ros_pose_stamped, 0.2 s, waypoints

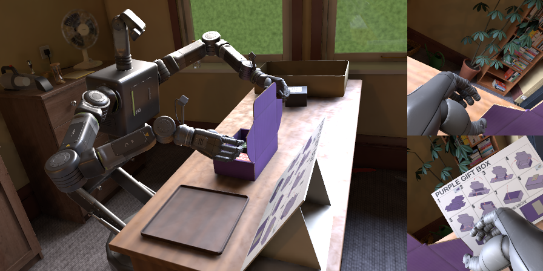R 592 -214 975, 50 76 -42, 83 -55 -1, 32, tips 15 23 124, 21 70 125, 4 70 125, -12 70 122, -28 72 109. L 628 199 976, 35 -84 -42, -92 -38 1, 32, tips 15 -23 124, 21 -70 126, 4 -70 125, -12 -70 121, -27 -72 109. Base. Camera 933 -1063 1446, -42 80 -43, 90 41 -12
right_pose: {position: {x: 0.5922, y: -0.2139, z: 0.9748}, orientation: {x: -0.743, y: -0.397, z: -0.472, w: 0.258}}
right_gripper: {position: 0.0316}
right_thumb: {thumb_x: 0.0149, thumb_y: 0.0233, thumb_z: 0.1244}
right_index: {index_x: 0.0212, index_y: 0.0696, index_z: 0.1253}
right_middle: {middle_x: 0.0040, middle_y: 0.0704, middle_z: 0.1250}
right_ring: {ring_x: -0.0125, ring_y: 0.0703, ring_z: 0.1218}
right_little: {little_x: -0.0275, little_y: 0.0725, little_z: 0.1093}
left_pose: {position: {x: 0.6277, y: 0.1993, z: 0.9762}, orientation: {x: 0.702, y: -0.464, z: 0.447, w: 0.303}}
left_gripper: {position: 0.0319}
left_thumb: {thumb_x: 0.0148, thumb_y: -0.0233, thumb_z: 0.1239}
left_index: {index_x: 0.0213, index_y: -0.0703, index_z: 0.1257}
left_middle: {middle_x: 0.0044, middle_y: -0.0701, middle_z: 0.1250}
left_ring: {ring_x: -0.0123, ring_y: -0.0704, ring_z: 0.1214}
left_little: {little_x: -0.0271, little_y: -0.0722, little_z: 0.1089}
base: {forward: 0.0000, left: 0.0000, turn_left: 0.000}

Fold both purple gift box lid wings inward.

right_pose: {position: {x: 0.5975, y: -0.2048, z: 0.9698}, orientation: {x: -0.744, y: -0.397, z: -0.472, w: 0.259}}
right_thumb: {thumb_x: 0.0150, thumb_y: 0.0234, thumb_z: 0.1239}
right_index: {index_x: 0.0212, index_y: 0.0698, index_z: 0.1253}
right_middle: {middle_x: 0.0040, middle_y: 0.0705, middle_z: 0.1249}
right_ring: {ring_x: -0.0125, ring_y: 0.0706, ring_z: 0.1218}
right_little: {little_x: -0.0275, little_y: 0.0723, little_z: 0.1093}
left_pose: {position: {x: 0.6317, y: 0.1890, z: 0.9717}, orientation: {x: 0.702, y: -0.465, z: 0.447, w: 0.303}}
left_gripper: {position: 0.0322}
left_thumb: {thumb_x: 0.0154, thumb_y: -0.0233, thumb_z: 0.1238}
left_index: {index_x: 0.0221, index_y: -0.0700, index_z: 0.1257}
left_middle: {middle_x: 0.0044, middle_y: -0.0702, middle_z: 0.1250}
left_ring: {ring_x: -0.0123, ring_y: -0.0713, ring_z: 0.1221}
base: {forward: 0.0000, left: 0.0001, turn_left: 0.000}
